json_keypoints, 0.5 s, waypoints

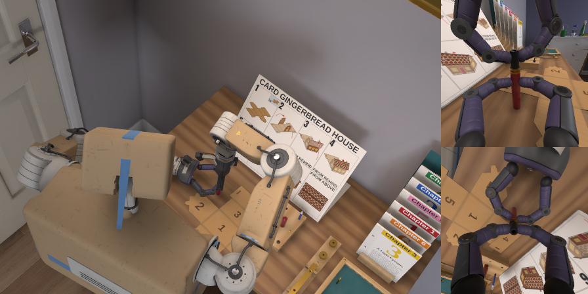R 399 -67 96, 0 2 -100, 93 38 1, 7, tips 0 -13 130, 0 11 130. L 400 -73 65, 12 -99 -3, -99 -12 0, 9, tips 0 15 129, 0 -11 130. Base. Camera -429 -382 1628, 51 20 -84, 47 -88 8
{"right": {"points": [398.5, -68.9, 215.9, 386.1, -71.7, 95.8, 411.1, -61.6, 96.0], "thumb": [0.0, -13.0, 129.5], "index": [0.0, 10.5, 129.9]}, "left": {"points": [385.9, 45.9, 68.2, 385.8, -74.9, 64.5, 414.1, -71.6, 64.5], "thumb": [0.0, 14.5, 129.5], "index": [0.0, -10.6, 129.8]}, "base": [0.0, 0.0, 0.000]}

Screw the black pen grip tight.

{"right": {"points": [398.7, -68.4, 215.7, 381.0, -73.4, 95.6, 416.6, -59.0, 95.9], "thumb": [0.0, -19.8, 130.3], "index": [0.0, 17.5, 130.3]}, "left": {"points": [385.6, 46.2, 67.2, 389.7, -74.1, 63.4, 409.6, -71.7, 63.4], "thumb": [0.0, 2.2, 123.1], "index": [0.0, 11.2, 112.9]}, "base": [0.1, 0.1, 0.000]}
